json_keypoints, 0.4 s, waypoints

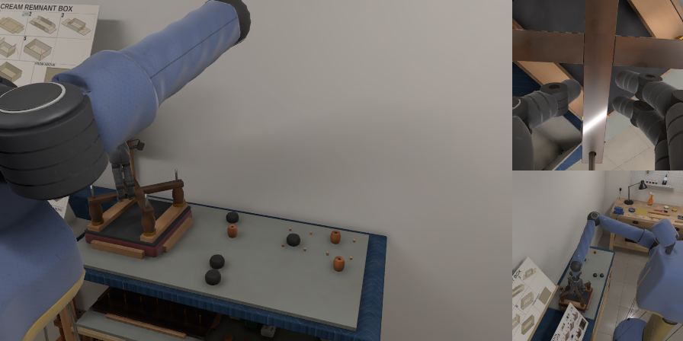R 667 98 175, 0 -3 -100, -71 -70 2, 36, tips 0 -30 176, 15 28 178, -15 28 178. Base. Camera -352 -666 801, 87 27 -41, 30 -95 1
{"arm": {"points": [667.6, 101.0, 295.0, 686.8, 117.2, 174.4, 647.3, 78.0, 175.7], "thumb": [0.0, -29.9, 176.4], "index": [15.2, 28.4, 177.7], "middle": [-15.2, 28.4, 177.6]}, "base": [0.0, 0.0, 0.000]}

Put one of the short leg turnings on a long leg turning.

{"arm": {"points": [678.2, 97.3, 329.1, 697.1, 115.8, 208.5, 658.3, 72.3, 209.9], "thumb": [0.0, -30.6, 176.3], "index": [15.2, 29.9, 177.7], "middle": [-15.2, 29.9, 177.6]}, "base": [0.0, 0.1, 0.000]}
